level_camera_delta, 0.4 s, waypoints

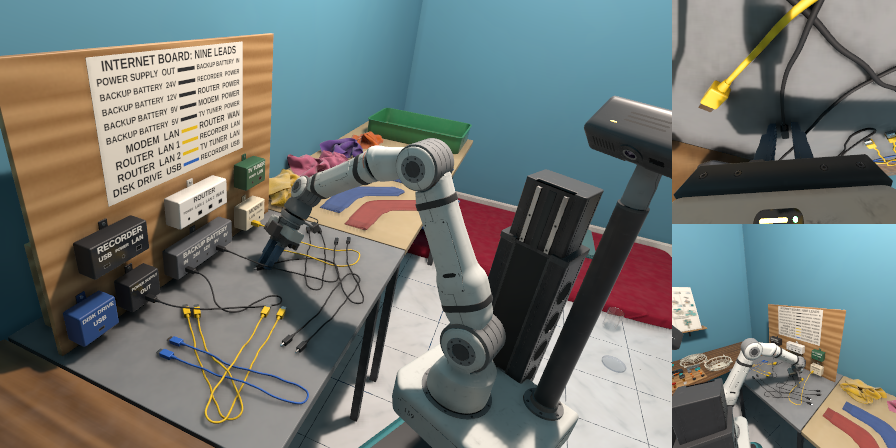R -124 681 1028, -43 84 -33, 61 -1 -80, 21. Base. Camera 1457, 5 47 88, 100 -10 0

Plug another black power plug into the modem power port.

R492501494500500500501 B500500500
